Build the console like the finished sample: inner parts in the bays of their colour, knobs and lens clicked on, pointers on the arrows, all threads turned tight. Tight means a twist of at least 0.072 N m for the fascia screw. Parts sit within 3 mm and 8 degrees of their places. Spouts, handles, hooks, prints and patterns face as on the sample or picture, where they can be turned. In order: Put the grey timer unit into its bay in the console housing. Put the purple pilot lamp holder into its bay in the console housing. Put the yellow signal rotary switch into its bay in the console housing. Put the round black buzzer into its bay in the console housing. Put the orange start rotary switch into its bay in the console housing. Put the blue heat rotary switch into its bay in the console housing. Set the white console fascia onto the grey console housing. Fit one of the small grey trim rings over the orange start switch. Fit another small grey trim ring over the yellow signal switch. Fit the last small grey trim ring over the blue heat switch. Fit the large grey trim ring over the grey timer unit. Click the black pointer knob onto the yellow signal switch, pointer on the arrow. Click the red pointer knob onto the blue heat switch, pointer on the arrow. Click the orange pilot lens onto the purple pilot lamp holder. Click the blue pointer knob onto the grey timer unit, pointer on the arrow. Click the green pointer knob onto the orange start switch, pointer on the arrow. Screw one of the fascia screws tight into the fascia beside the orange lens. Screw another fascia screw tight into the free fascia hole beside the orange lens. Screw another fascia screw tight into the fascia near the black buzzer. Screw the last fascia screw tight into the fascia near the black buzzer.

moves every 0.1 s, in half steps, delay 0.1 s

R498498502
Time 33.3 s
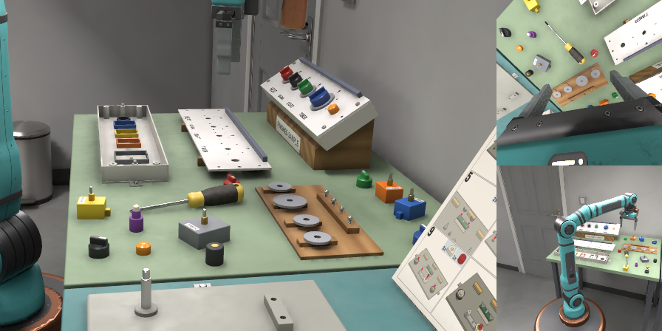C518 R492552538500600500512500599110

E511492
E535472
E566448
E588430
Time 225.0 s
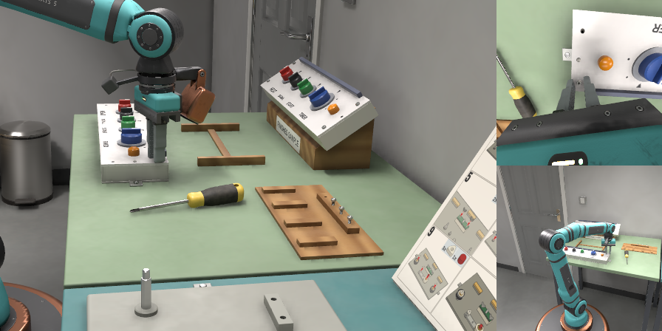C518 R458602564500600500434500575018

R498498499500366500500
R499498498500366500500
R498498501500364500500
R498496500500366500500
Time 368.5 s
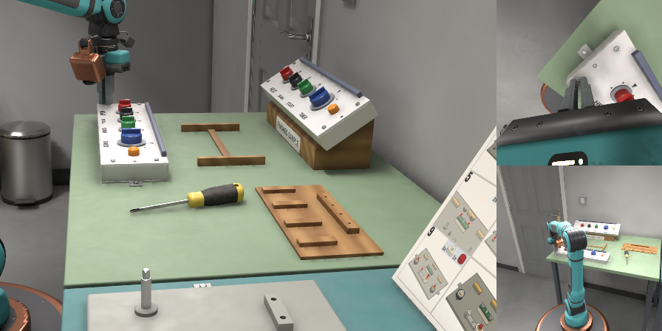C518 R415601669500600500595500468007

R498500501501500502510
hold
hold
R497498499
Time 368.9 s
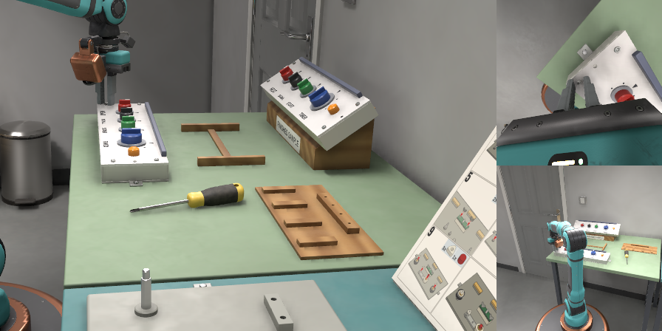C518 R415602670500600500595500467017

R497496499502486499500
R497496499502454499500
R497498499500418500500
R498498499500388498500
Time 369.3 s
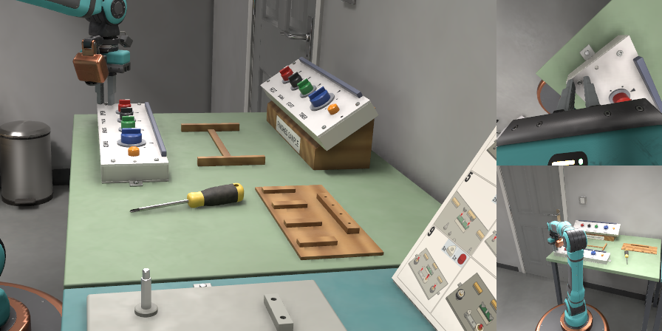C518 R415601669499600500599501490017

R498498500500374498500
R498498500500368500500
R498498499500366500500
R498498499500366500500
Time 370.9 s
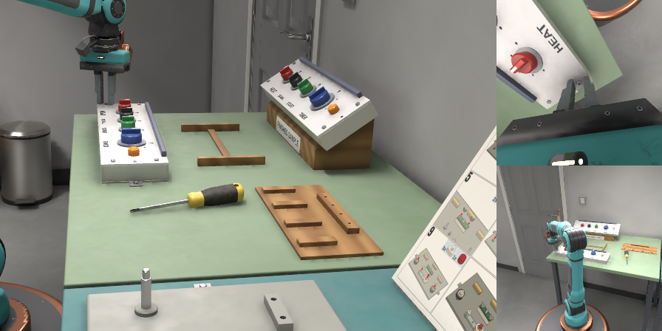C518 R415601669500600500400500510017

R500496498500366500500
R498498500500366500500
R498498499500364500500
R498498499500366500500
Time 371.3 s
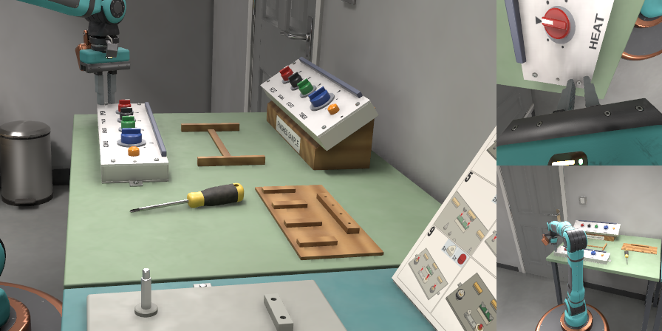C518 R415601669501600500425500434017

R499498499500366500500
R497498499500366500500
R498498501500364500500
R498498500498370500500
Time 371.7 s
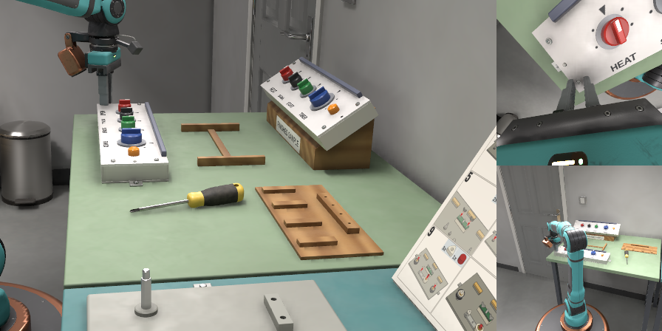C518 R415601669500600500497500400017

R498498500498386500500
R498498499500408500500
R498498499500438500500
R498498499500462500483
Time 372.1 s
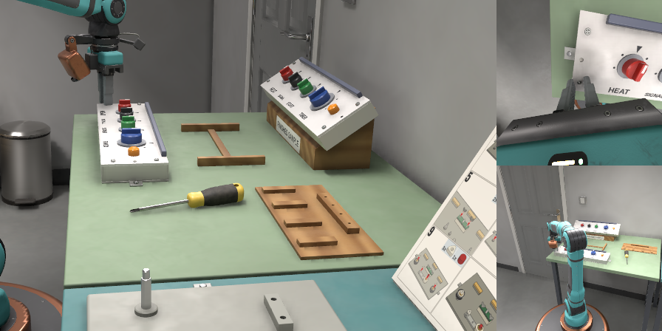C518 R415601670500600500563500422017

R498498499
hold
hold
R499498499500510500500
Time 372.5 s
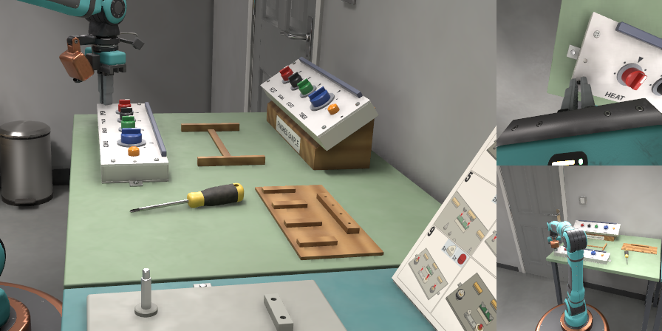C518 R415601669500600500569500427007

R499498499500540500500
R499498499500576500500
R498498499500608500500
R498498499500626500500
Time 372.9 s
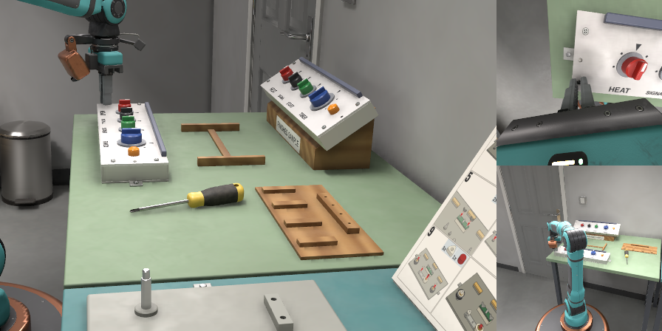C518 R415601670500600500537500407007

R498498499500634500500
R498498498500636500500
R498498498500636500500
R498498499500636500500
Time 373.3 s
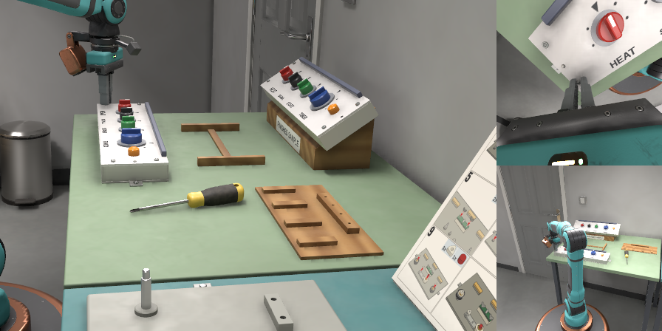C518 R415601670500600500467500406007

R499498498500636500500
R498498497500636500500
R497498497500636500500
R497498496498636499500
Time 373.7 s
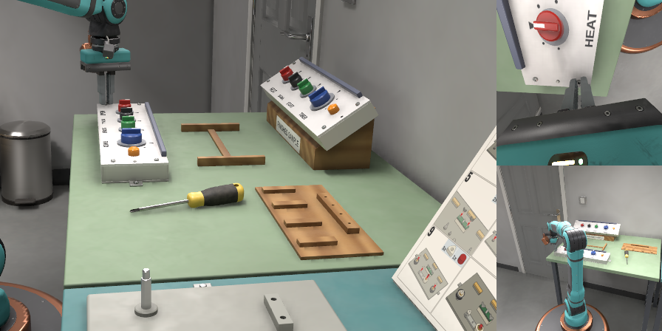C518 R415601670500600500408500461007

R497498497498636499500
R498498498500636500500
R498498496500636498500
R497498497499636498500
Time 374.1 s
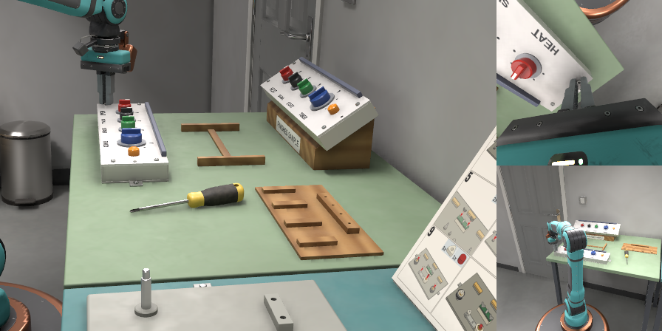C518 R415601670500600500409500541007

R496498498500636500500
R497498497500636500500
R497498498500636500500
R496498498500636500500
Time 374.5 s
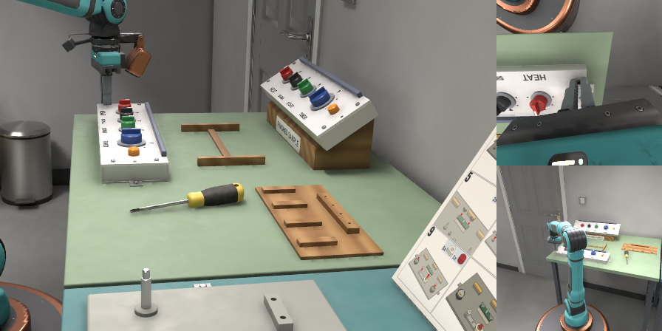C518 R415601670500600500469500595007

R497498497500636502500
R496498498500636502500
R496498499498636500500
R497498499498636501500
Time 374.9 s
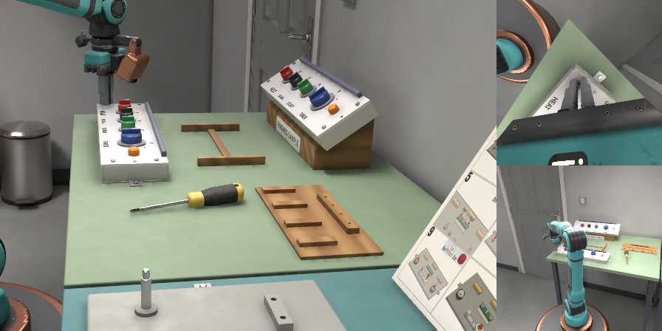C518 R415601670500600501549499587007

R496498498498636501500
R496498499500636500500
R497498498500634500500
R496498499500620500500
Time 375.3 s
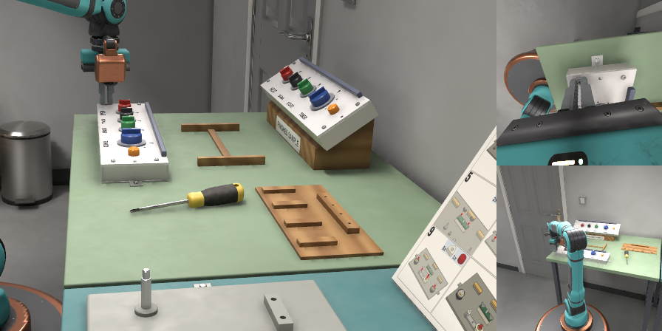C518 R415601669500600500599500513007

R496498499500598502500
R498498498500562502500
R498498498
hold
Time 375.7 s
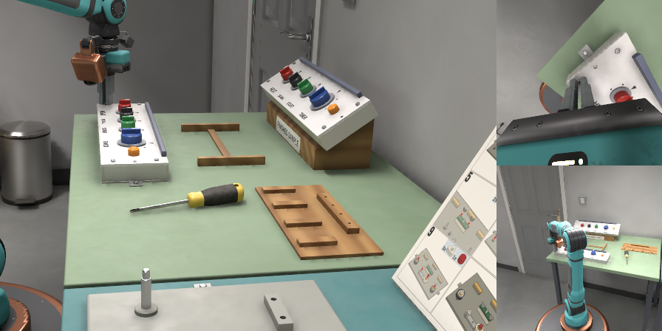C518 R415601669500600500595500468007

hold
R497498499500500500500
hold
hold
R497498499500500500510
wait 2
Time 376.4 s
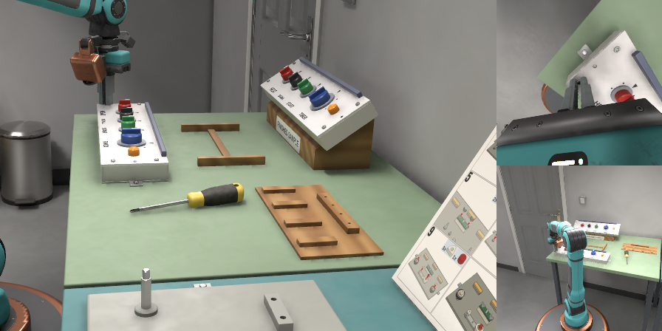C518 R415601669500600500594500467017

hold
R497498499500494500500
R497498499500466500500
R497498499500432500500
R498498501500400500500
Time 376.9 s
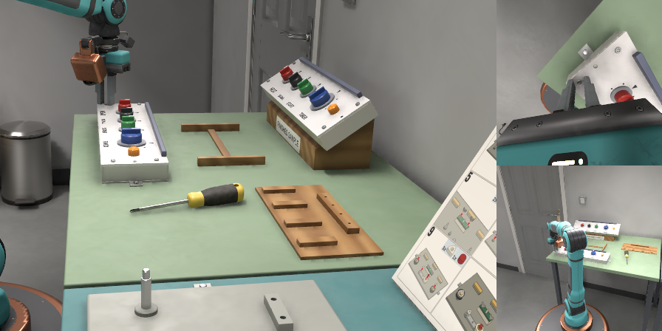C518 R415601669500600500596500473017

R498498500500380500500
R498498500502370500500
R498498498502366500500
R499498497501364498500
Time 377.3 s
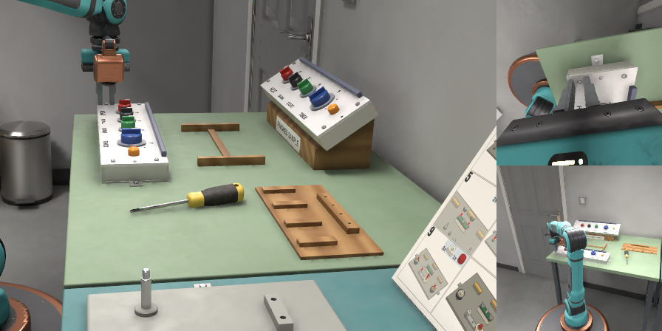C518 R415601670499600500592501538017

R498498499501364498500
R499496499501364499500
R497496499500366500500
R497496499500366500500
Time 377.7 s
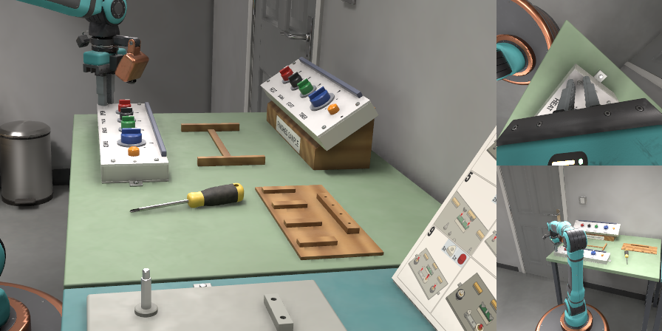C518 R415601669500600500525500597017

R498498498500366500500
R498498498500366500500
R499498498500366500500
R498498499500364500500
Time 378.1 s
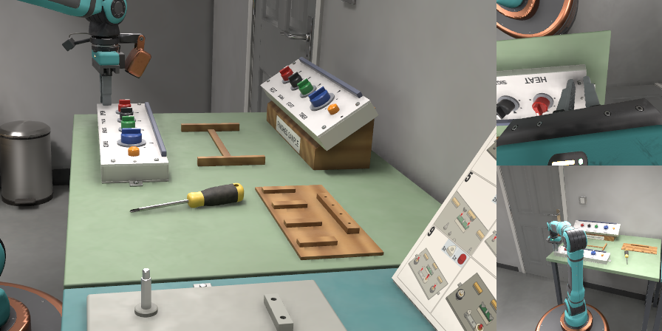C518 R415601669500600499446500584017

R498498499502364501500
R499498498501366502500
R499498498502366499500
R498498501502366499500
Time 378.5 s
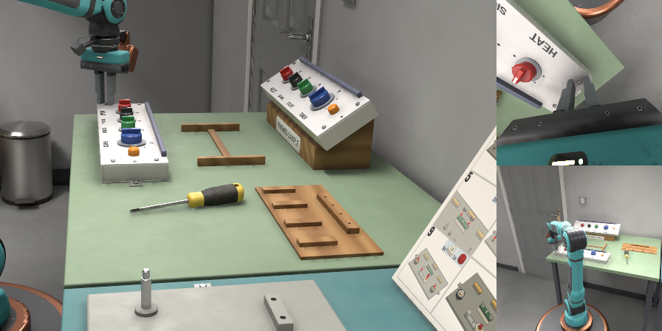C518 R415601669500600500402500518017

R498498500500364500500
R498498500500366500500
R498498499500366500500
R498496499500366500500
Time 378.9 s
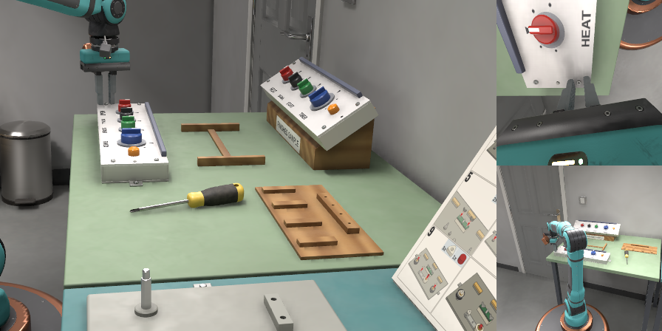C518 R415601670500600500420500440017

R499498499500364500500
R499498498500364500500
R497498499500366500500
R498496498500368500500
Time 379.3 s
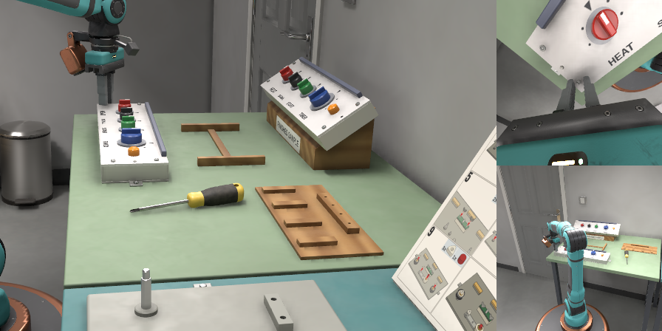C518 R415601669500600500489500401017

R498498500500380500500
R498498500500396500500
R498498499498426499500
R498498499498452499483
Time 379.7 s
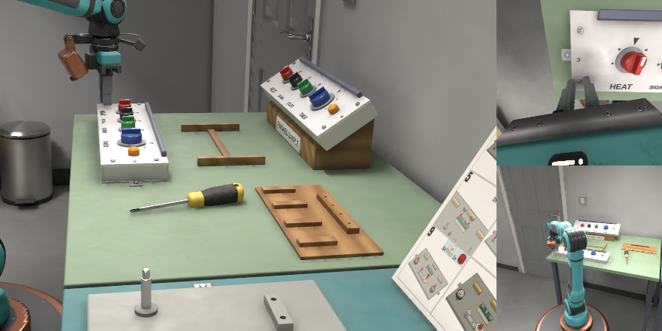C518 R415601669500600501551501414017

R498498499500476500500
hold
hold
R499498499500502500500
